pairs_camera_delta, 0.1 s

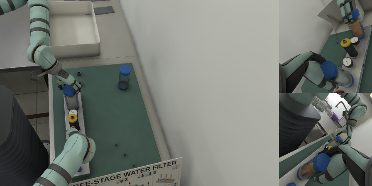R -248 191 807, -14 57 81, -39 -78 49, 59, tips 13 3 104, 18 74 105, 3 76 106. L -310 -12 939, -15 56 81, -97 -25 -1, 61, tips 13 -2 105, 18 -75 105, 3 -76 105. Base. Camera 985, 14 -57 -81

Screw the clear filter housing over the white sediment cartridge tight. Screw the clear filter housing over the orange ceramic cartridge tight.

R: position x=+0 y=-1 z=+0 rotation rx=+3.2 ry=-12.7 rz=-18.0 grip=-8 thumb thumb_x=+0 thumb_y=+5 thumb_z=+0 index index_x=+0 index_y=-4 index_z=+0 middle middle_x=+0 middle_y=-5 middle_z=+0 | L: position x=+1 y=+0 z=+0 rotation rx=+3.2 ry=-12.0 rz=-17.6 grip=-7 thumb thumb_x=+0 thumb_y=-4 thumb_z=+0 index index_x=+0 index_y=+5 index_z=+0 middle middle_x=+0 middle_y=+5 middle_z=+0 | base forward=+0 left=+0 turn_left=+0.0
